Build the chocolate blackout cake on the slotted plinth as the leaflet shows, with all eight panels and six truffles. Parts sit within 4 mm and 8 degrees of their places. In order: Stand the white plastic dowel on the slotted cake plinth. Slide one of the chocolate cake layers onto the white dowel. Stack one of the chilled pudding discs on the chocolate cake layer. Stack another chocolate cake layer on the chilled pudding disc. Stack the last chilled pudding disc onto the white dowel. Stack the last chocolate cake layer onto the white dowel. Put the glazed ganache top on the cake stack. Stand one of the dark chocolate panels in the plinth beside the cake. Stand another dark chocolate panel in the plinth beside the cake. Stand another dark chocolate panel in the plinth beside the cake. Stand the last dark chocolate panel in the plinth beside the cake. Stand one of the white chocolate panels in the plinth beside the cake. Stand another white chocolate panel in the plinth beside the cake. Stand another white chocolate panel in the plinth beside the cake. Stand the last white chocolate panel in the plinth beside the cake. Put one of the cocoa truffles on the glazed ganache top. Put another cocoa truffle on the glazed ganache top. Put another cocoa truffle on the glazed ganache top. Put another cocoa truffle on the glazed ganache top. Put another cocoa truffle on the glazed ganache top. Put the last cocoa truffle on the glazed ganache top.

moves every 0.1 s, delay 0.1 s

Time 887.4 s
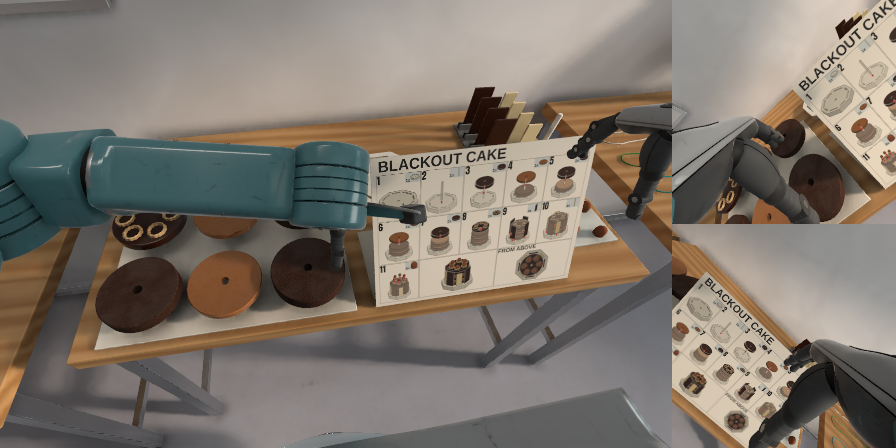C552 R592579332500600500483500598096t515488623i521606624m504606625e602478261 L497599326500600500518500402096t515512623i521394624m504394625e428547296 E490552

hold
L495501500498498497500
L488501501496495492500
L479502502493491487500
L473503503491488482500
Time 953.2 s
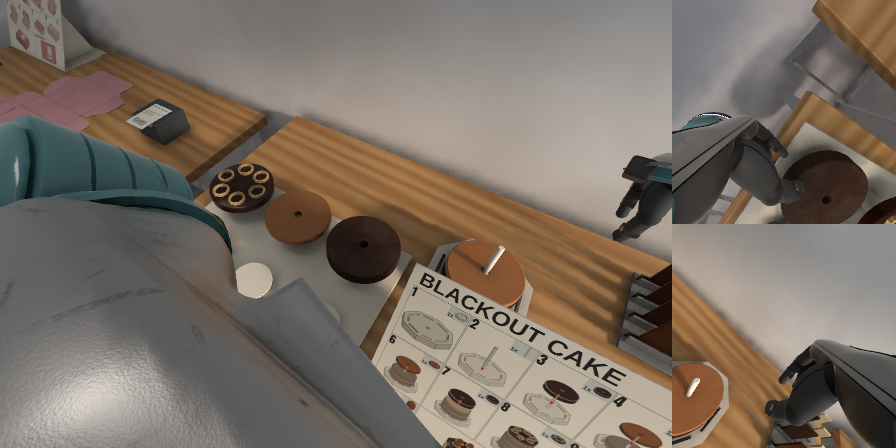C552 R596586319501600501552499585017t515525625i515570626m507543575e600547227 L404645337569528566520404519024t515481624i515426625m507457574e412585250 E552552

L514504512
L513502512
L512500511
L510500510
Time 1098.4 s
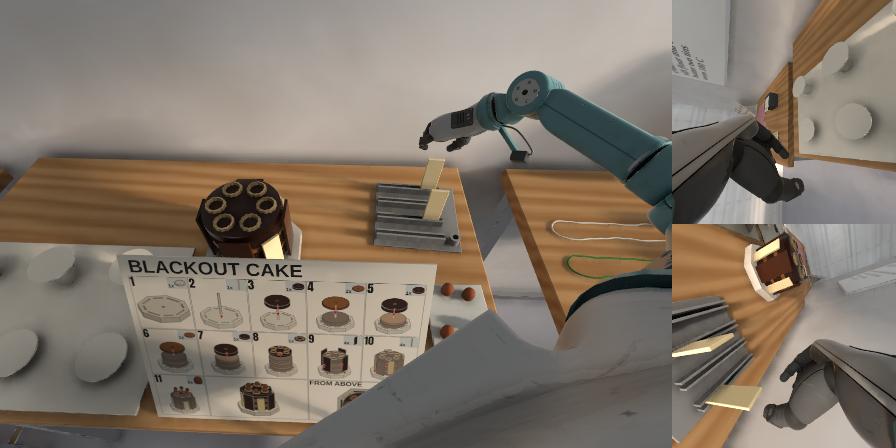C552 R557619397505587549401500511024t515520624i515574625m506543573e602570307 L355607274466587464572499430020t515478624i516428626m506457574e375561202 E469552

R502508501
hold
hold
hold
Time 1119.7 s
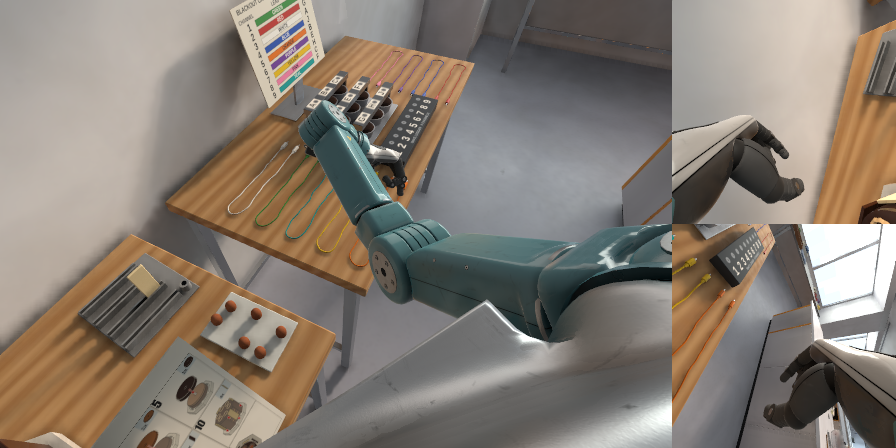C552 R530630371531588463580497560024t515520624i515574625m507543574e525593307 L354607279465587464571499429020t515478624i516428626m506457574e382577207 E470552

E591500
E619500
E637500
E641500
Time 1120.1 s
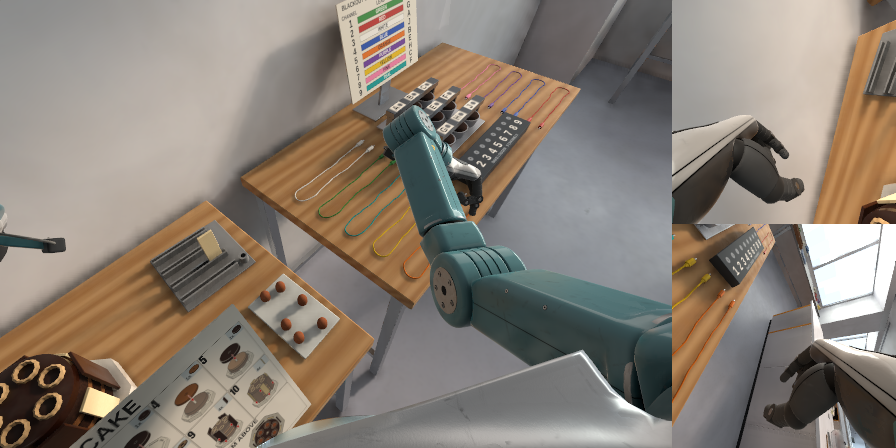C552 R581630348514588454597497524024t515520624i515574625m507543574e552593291 L383607331454587480538499408020t515478624i516428626m506457574e382577254 E493552

E633500
E612500
E580500
hold
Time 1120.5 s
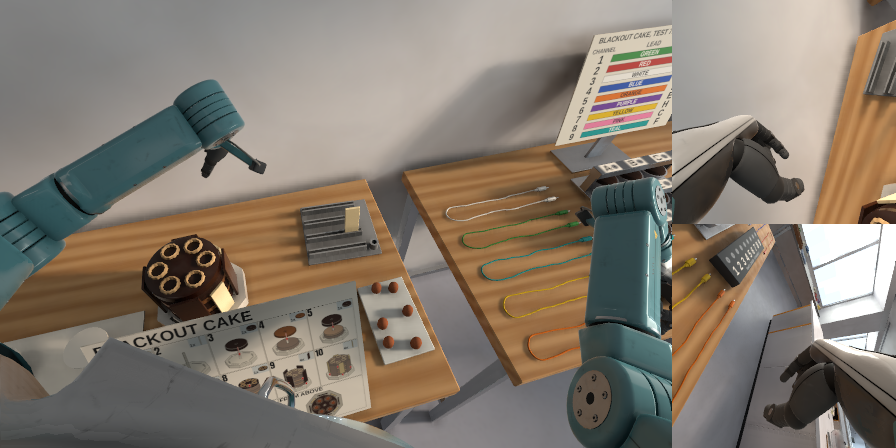C552 R633630282486588454594497466024t515520624i515574625m507543574e577593251 L459607379451587510480499402020t515478624i516428626m506457574e415577316 E527552

hold
hold
hold
hold
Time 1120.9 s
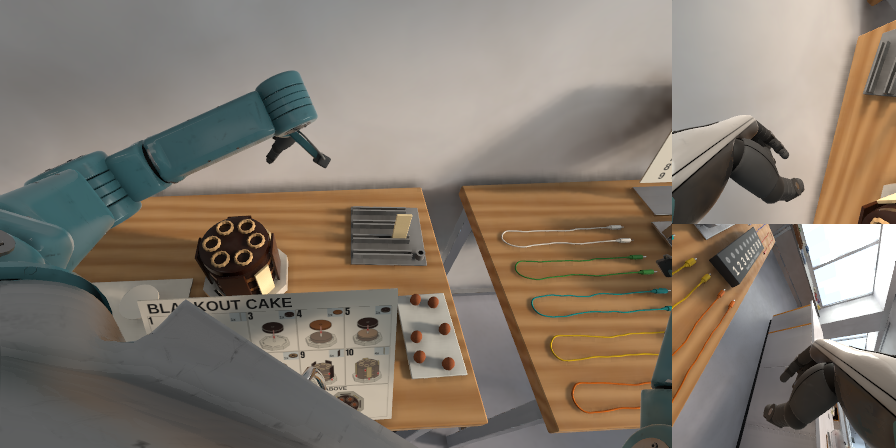C552 R636630273483588455591497460024t515520624i515574625m507543574e578593246 L470607382452587513473499404020t515478624i516428626m506457574e421577322 E531552

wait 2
Le502504498
Le507514493
Le513523488
Le517526486
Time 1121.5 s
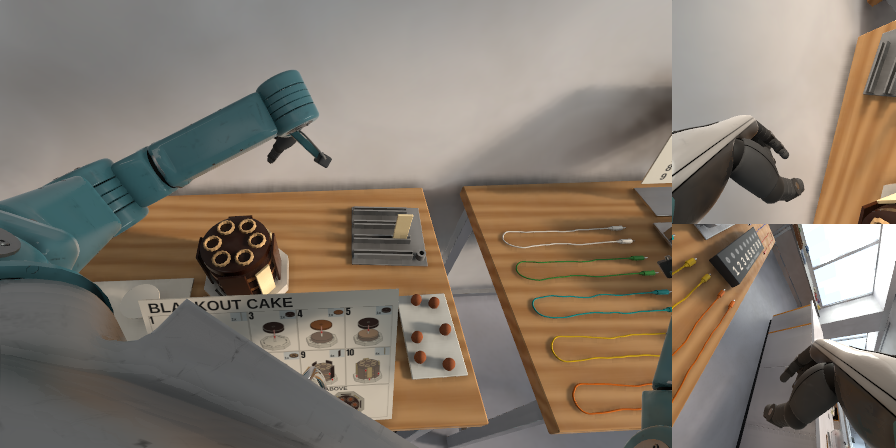C552 R636630273483588455591497460024t515520624i515574625m507543574e578593246 L470607382452587513473499404020t515478624i516428626m506457574e424582319 E531552

Le519526485
L500500500e522525484
Le524524483
Le522519485
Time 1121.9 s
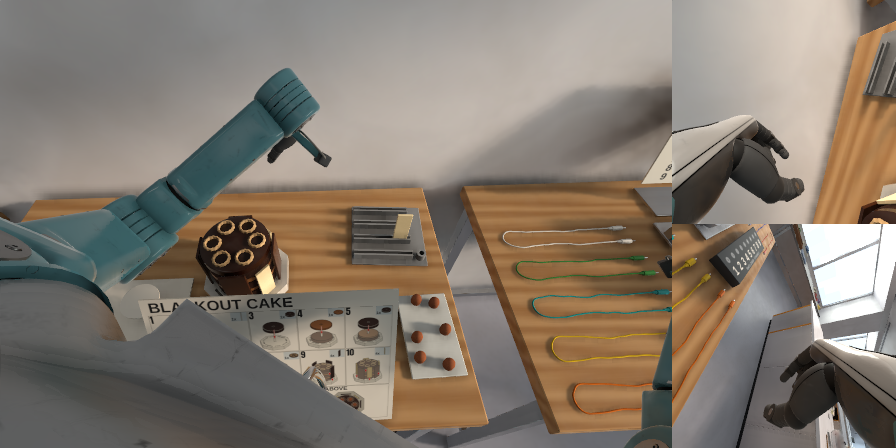C552 R636630273483588455591497460024t515520624i515574625m507543574e578593246 L470607382452587513473499404020t515478624i516428626m506457574e433593312 E531552

hold
hold
hold
L509505506500505500500t500503500i500497500
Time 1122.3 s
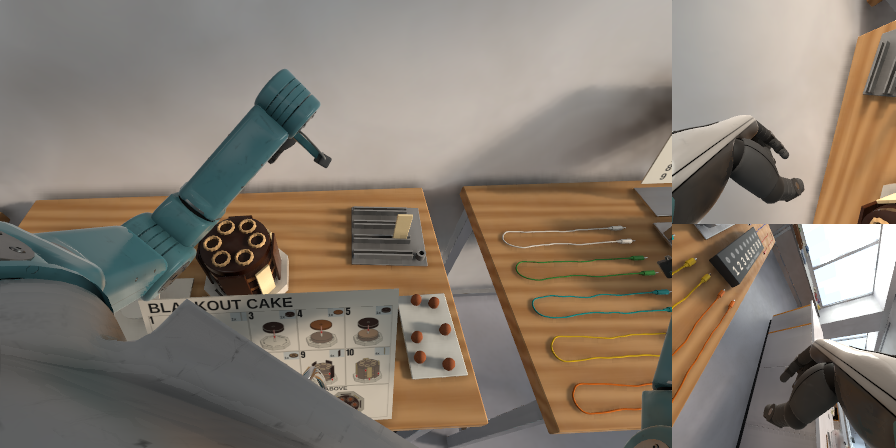C552 R636630273483588455591497460024t515520624i515574625m507543574e578593246 L470608382452587513473499404020t515478624i516428626m506457574e436595310 E531552

L519510512500510500500t500507500i500493500
L529516517500516500500t500506500
L535519521500520500500
L540522521501522499500
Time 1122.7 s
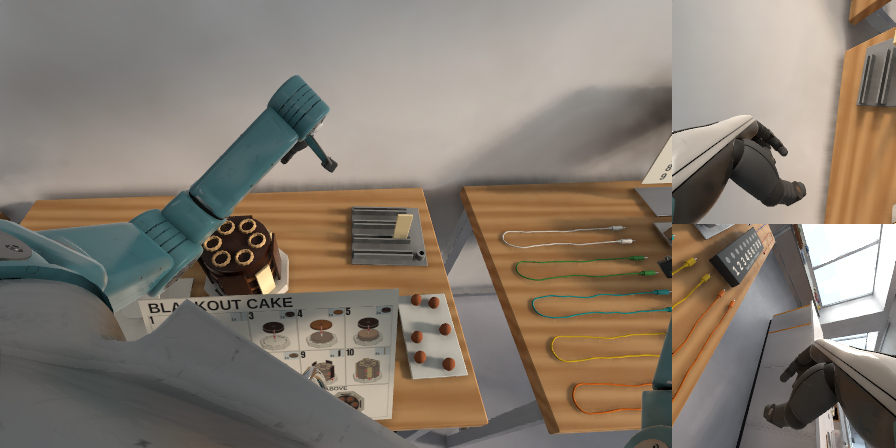C552 R636630273483588455591497460024t515520624i515574625m507543574e578593246 L483615390456586524450499413030t515484624i516422626m506457574e439594312 E531552

L542523518501523499500
L544524513500523499500
L545524509500523499500
L545525504501523499500
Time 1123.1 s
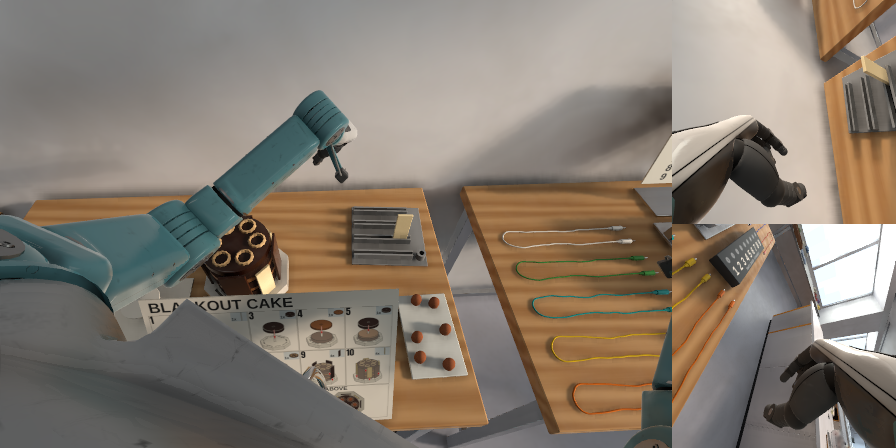C552 R636630273483588455591497460024t515520624i515574625m507543574e578593246 L499624395465587535428499431030t515484624i516421626m506457574e446593315 E531552

L545525500501523499500
L545526495500523499500
L545525491500523499500
L544524486500523499500
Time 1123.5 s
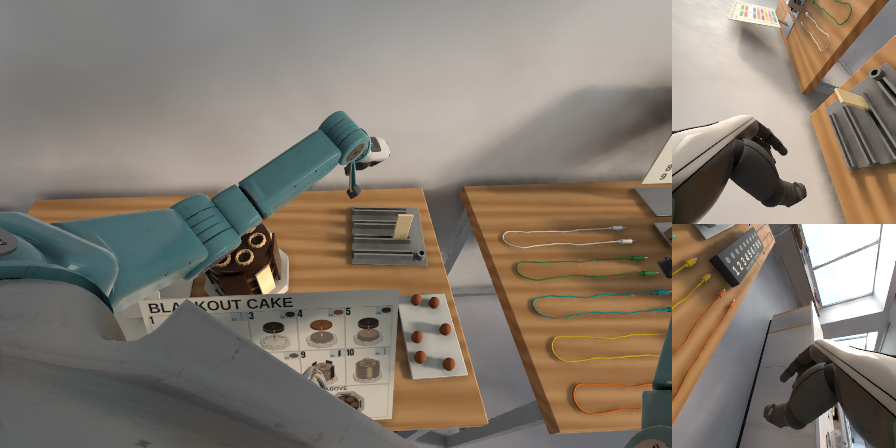C552 R636630273483588455591497460024t515520624i515574625m507543574e578593246 L519634394478587545409499458030t515484624i516421626m506457574e453591316 E531552

L542523481500523499500
L539522477500523499500
L536522475500521499500
L529520479500518499500
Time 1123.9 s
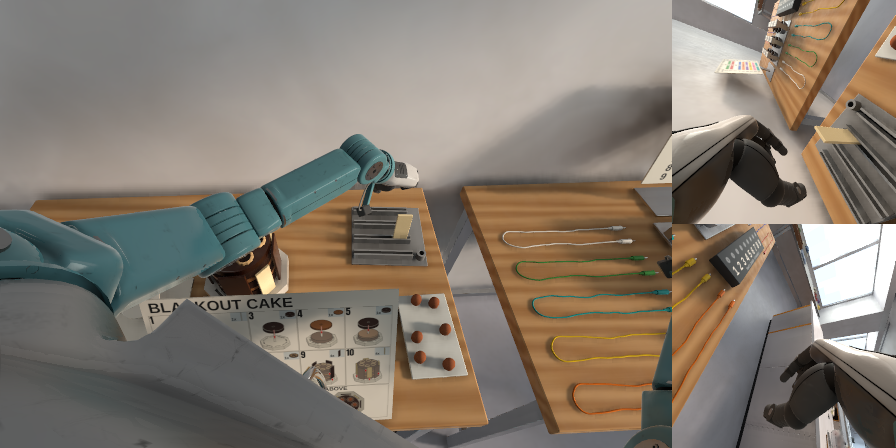C552 R636630273483588455591497460024t515520624i515574625m507543574e578593246 L538645384496587550400500492030t515484624i516421626m506457574e460590316 E531552

L522520484500514500500
L513521490500508500500
L507520494
L502513498
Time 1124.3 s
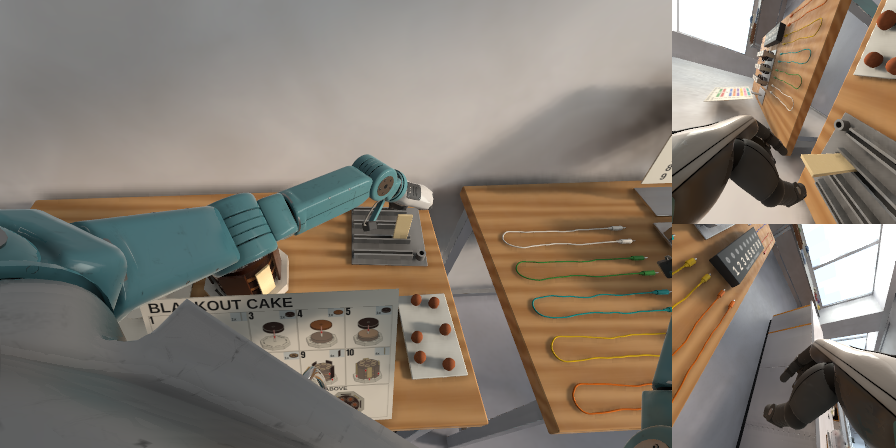C552 R636630273483588455591497460024t515520624i515574625m507543574e578593246 L543652381501586550400500502030t515484624i516421626m506457574e466590315 E531552

hold
hold
L499500500
L499501500
L500507500
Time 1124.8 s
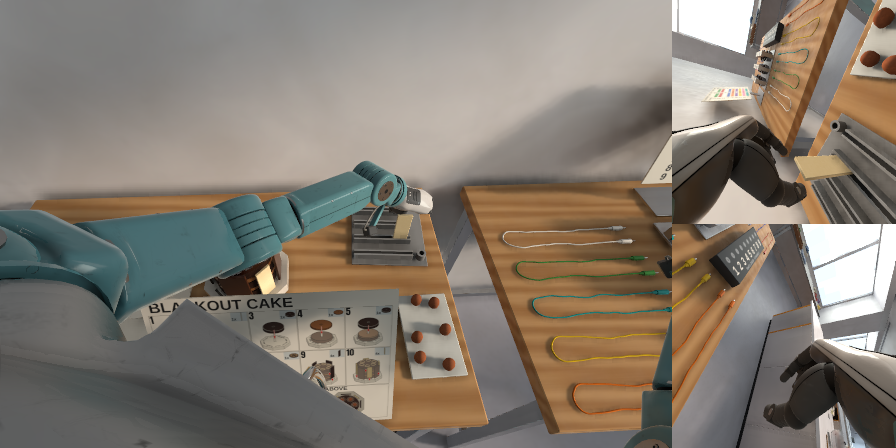C552 R636630273483588455591497460024t515520624i515574625m507543574e578593246 L543654381501587550400500502030t515484624i516421626m506457574e467590315 E531552

L500512500
L501514499
L501513500
L500508500
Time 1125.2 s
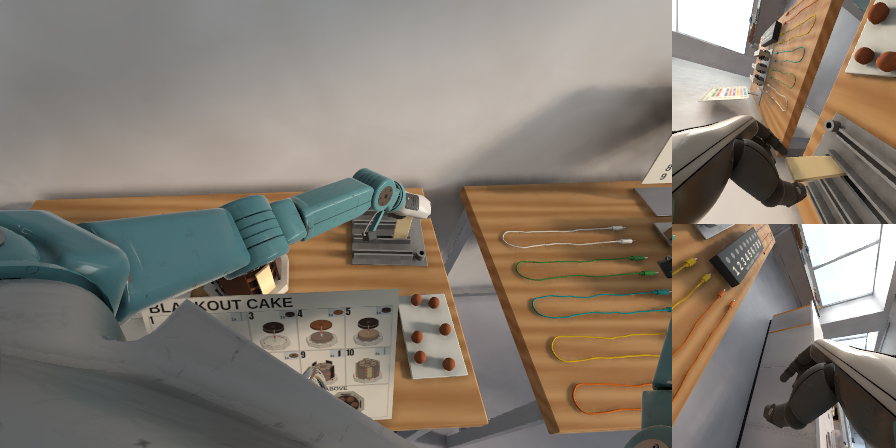C552 R636630273483588455591497460024t515520624i515574625m507543574e578593246 L543659381501587550400500502030t515484624i516421626m506457574e470589314 E531552

hold
hold
hold
Lt500494500i499505500
hold
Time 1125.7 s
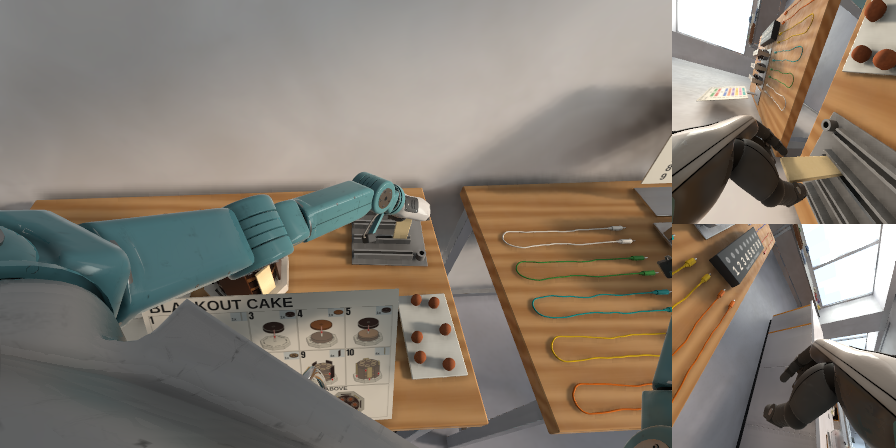C552 R636630273483588455591497460024t515520624i515574625m507543574e578593246 L543660381501587550400500502029t515484624i515422626m506457574e471589314 E531552

Lt500494500i500505500
Lt500495500i500506500
Lt500496500i500506500
Lt500501500i500501500
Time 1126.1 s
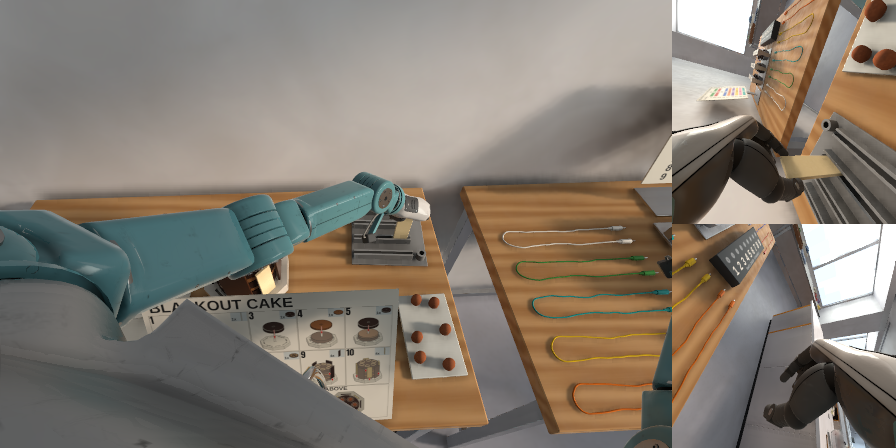C552 R636630273483588455591497460024t515520624i515574625m507543574e578593246 L543660381501587550400500502021t515478625i515428626m506457574e471589314 E531552

Lt500495499i501506499m500500499
Lt501488497i502512497m500500497
Lt501483496i502516496
Lm500500497
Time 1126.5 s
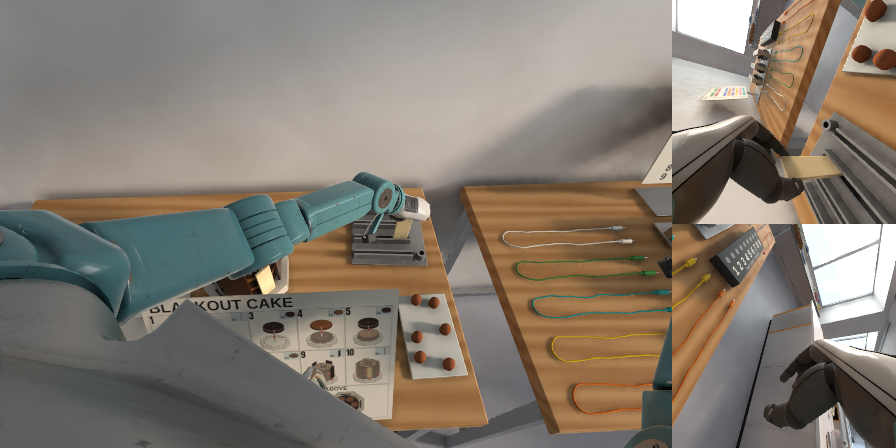C552 R636630273483588455591497460024t515520624i515574625m507543574e578593246 L543660381501587550400500502019t515477624i516429625m506457572e471589314 E531552

L500494500t501484496i501516496m500500497
L500483500m500500497
L499474500m500500497
L499469500m500500497
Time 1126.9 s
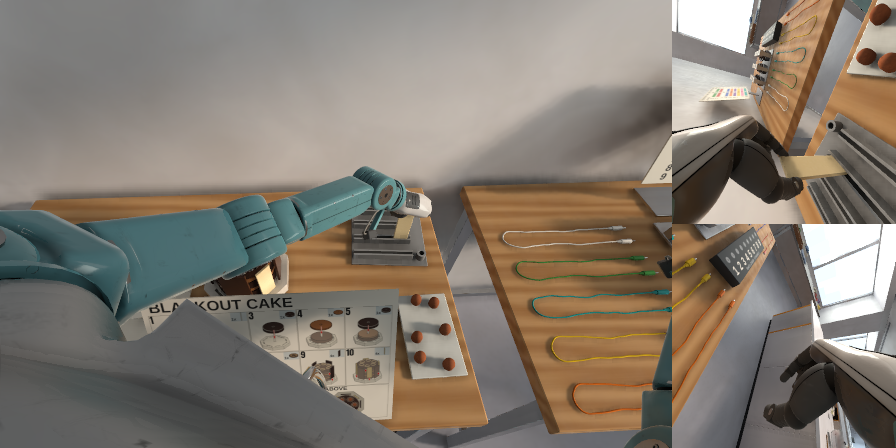C552 R636630273483588455591497460024t515520624i515574625m507543574e578593246 L543653381501586550400500502018t515477624i514430625m507457568e466590315 E531552

L500463500
L501455501m500500497
L500449501
L500446501
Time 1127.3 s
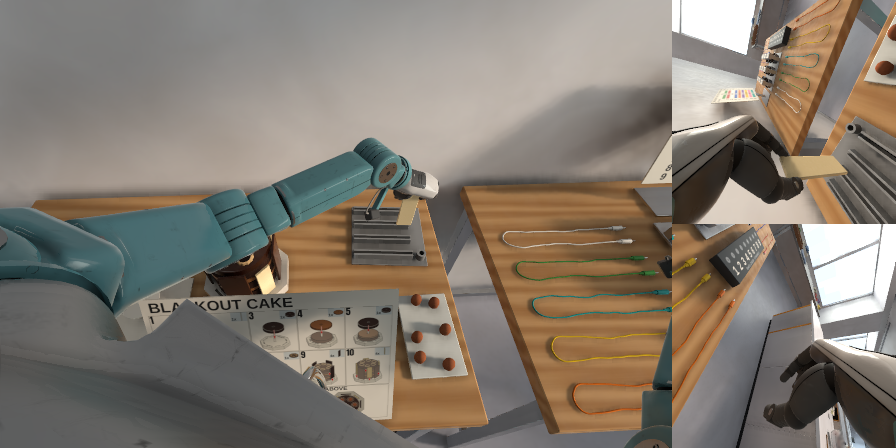C552 R636630273483588455591497460024t515520624i515574625m507543574e578593246 L543635381501586550400500502018t515477624i514430625m507457565e460588318 E531552

L499445500m500499498
L499444500
L494448498
L487455495499500500500
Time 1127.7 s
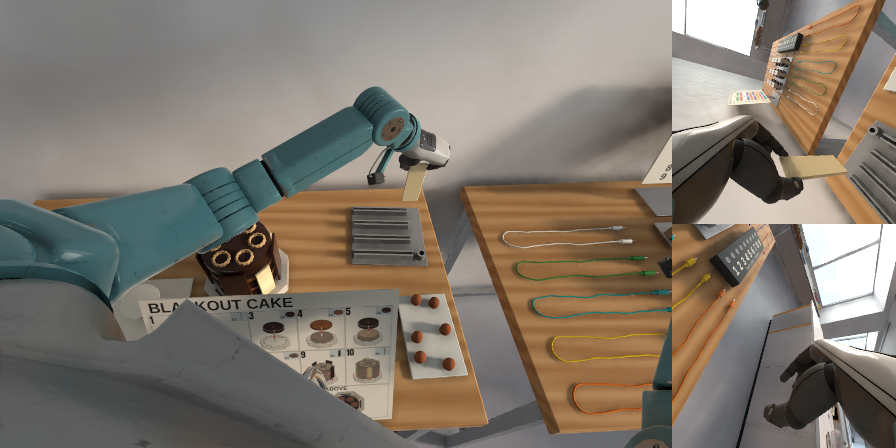C552 R636630273483588455591497460024t515520624i515574625m507543574e578593246 L542612380501586550400500502019t515477624i514430625m507456563e457583323 E531552

L478464491499502500500
L469472488500506500500
L460483484500509500500
L452492482499509500500
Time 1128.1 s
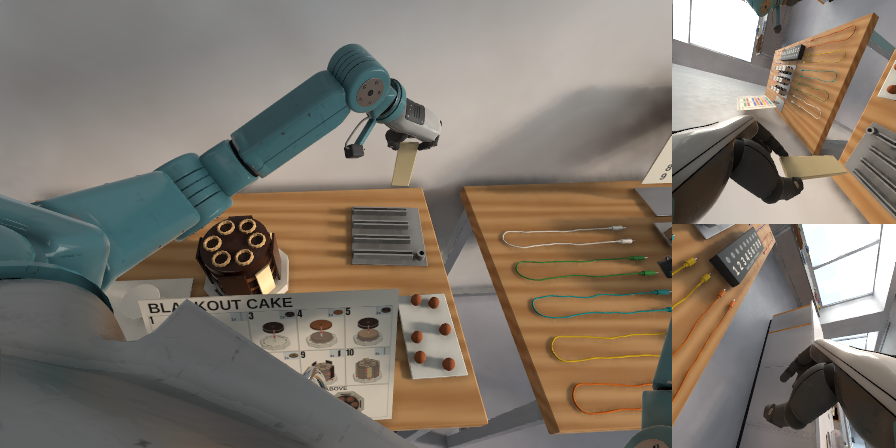C552 R636630273483588455591497460024t515520624i515574625m507543574e578593246 L529600375505586550400500509019t515477624i514430625m507456563e444581325 E531552

L448497480499509500500
L447500479499509500500
L448501479499509500500
L448501480499509500500
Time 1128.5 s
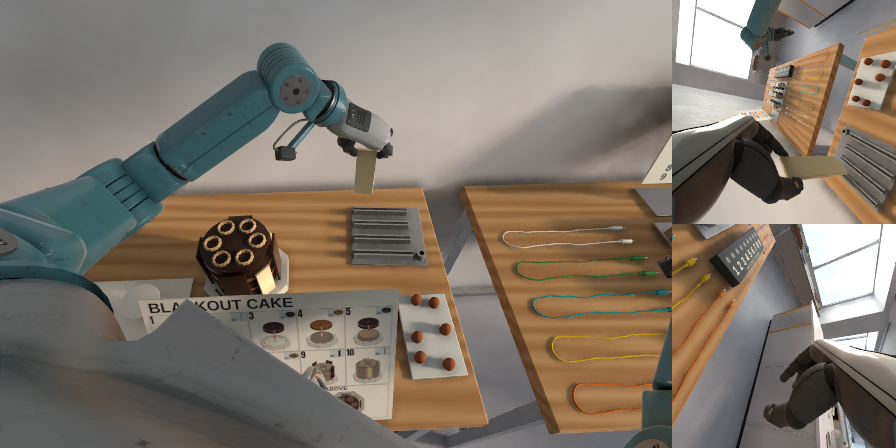C552 R636630273483588455591497460024t515520624i515574625m507543574e578593246 L508599366511587549402501522019t515477624i514430625m507456563e420579320 E531552

L447501480500509500500e444482477
L447502479500509500500e445475473
L450501480499509500500t500484496i503516496
L455500483499508500500
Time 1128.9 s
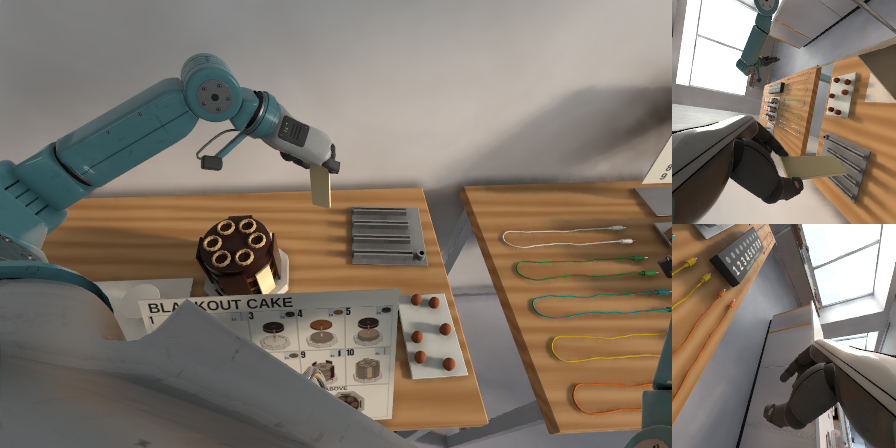C552 R636630273483588455591497460024t515520624i515574625m507543574e578593246 L487599358518586547406501534019t515477624i514430625m507456563e397569309 E531552

L461500485499507500500e468478474
L459501484500507500500e480504466
L453501482500508500500e485519458
L448501481500508500500e489522455
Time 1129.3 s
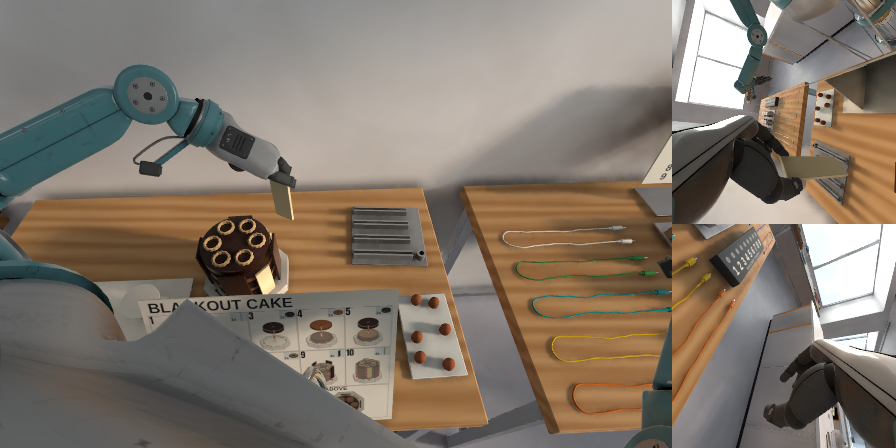C552 R636630273483588455591497460024t515520624i515574625m507543574e578593246 L469599350523586545411501545019t514476624i515429625m507456563e387568294 E531552

L447501481500508500500
L446501480499508501500
L446501480499508501500
L448504481499509501500
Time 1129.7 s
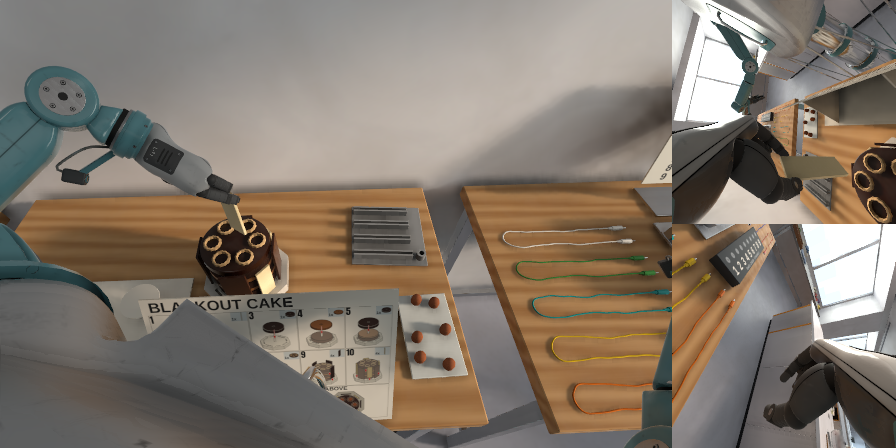C552 R636630273483588455591497460024t515520624i515574625m507543574e578593246 L447598341529586541417501556019t514476624i515429625m507456563e384574278 E531552

L450509482499509500500
L456517484500508500500
L465525487500506500500
L475535490e501503484
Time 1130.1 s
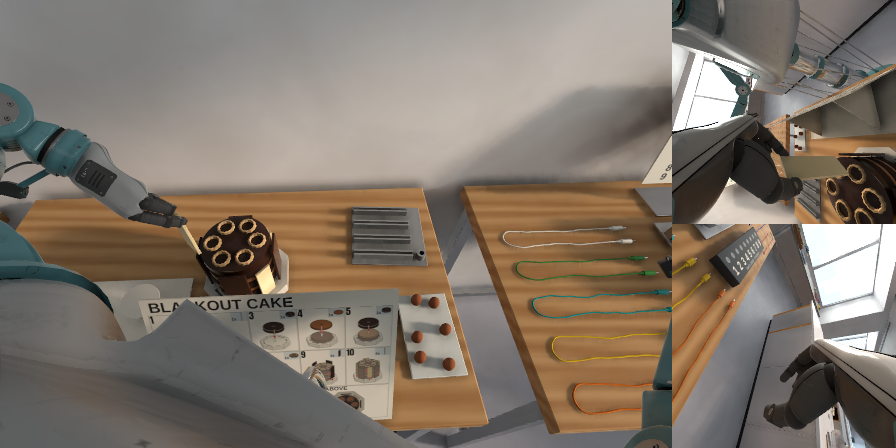C552 R636630273483588455591497460024t515520624i515574625m507543574e578593246 L429605334534586538424501565019t514476624i515429625m507456563e385577268 E531552

L483545494499501501500
L490551496
L496554498
L499550500
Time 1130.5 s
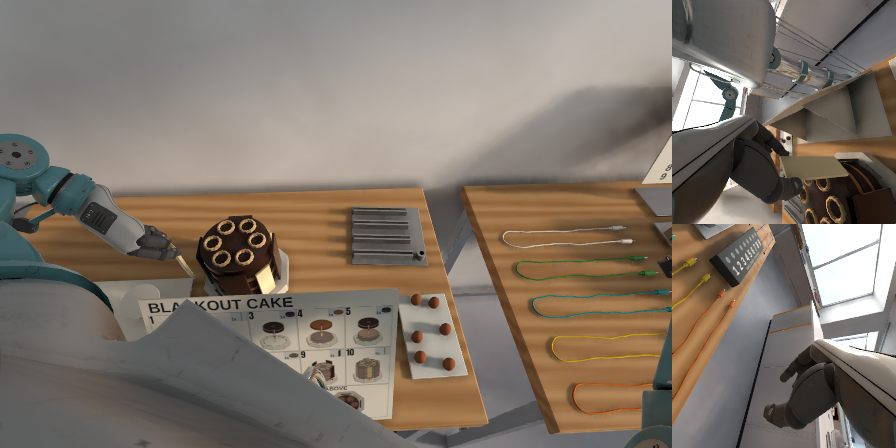C552 R636630273483588455591497460024t515520624i515574625m507543574e578593246 L425625332534587537425502566019t514476624i515429625m507456563e387581264 E531552

L501543501
L504534504t502484496
L508526509
L509522511
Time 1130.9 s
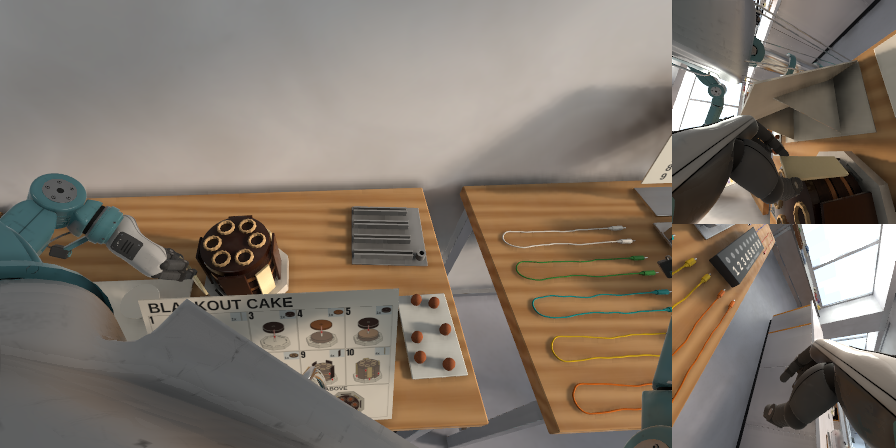C552 R636630273483588455591497460024t515520624i515574625m507543574e578593246 L426641334534587537425501566019t515476624i515429625m507456563e391586267 E531552

L507522508
L504522504
L501521501
L500515500
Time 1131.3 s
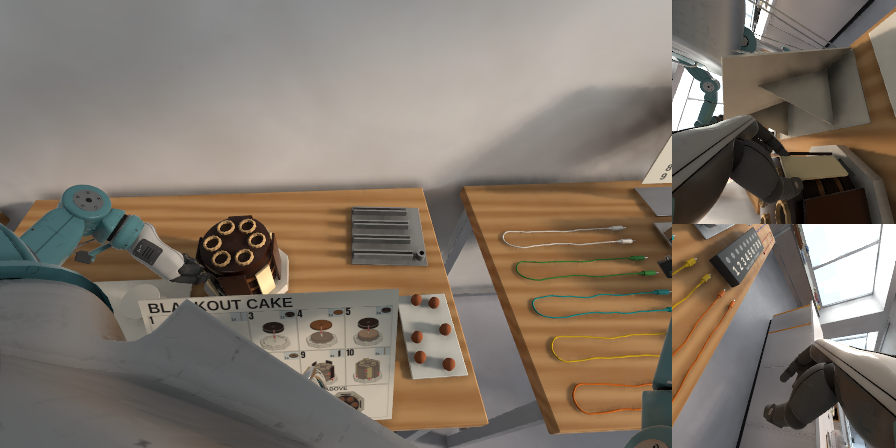C552 R636630273483588455591497460024t515520624i515574625m507543574e578593246 L428650336534587537425501566019t515476624i515429625m507456563e394589271 E531552

hold
L500501500
hold
hold
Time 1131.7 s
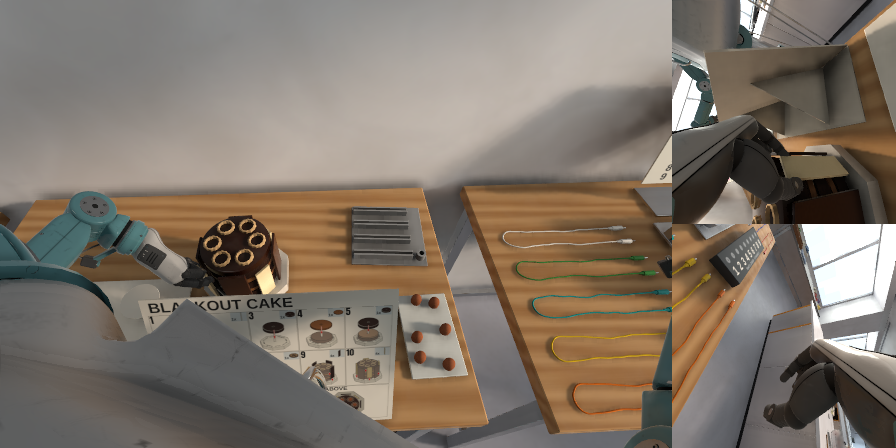C552 R636630273483588455591497460024t515520624i515574625m507543574e578593246 L428652336534587537425501566019t515476624i515429625m507456563e395589271 E531552

L501500501
L502502502
L503503503
L504502503500499500500
L503503502
